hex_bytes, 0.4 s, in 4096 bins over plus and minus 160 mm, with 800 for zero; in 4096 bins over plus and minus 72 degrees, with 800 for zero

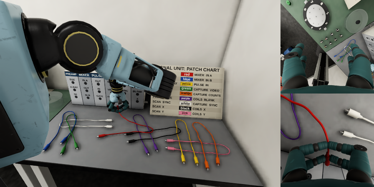R -111 487 661, 1 100 -3, -96 0 -29, 0, tips 19 -5 107, 19 6 107, -19 11 107, -19 -11 107. L -661 158 548, 0 100 0, 69 0 73, 112, tips 19 66 131, 19 -66 131, -19 -66 131, -19 66 131. Base. Camera 520, 1 48 88, 100 -3 0

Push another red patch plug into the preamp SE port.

713D897377FD7F78D3FFF800800800800800800800800800800800800800800800800800800000800800800800800800800800800800800800800800800
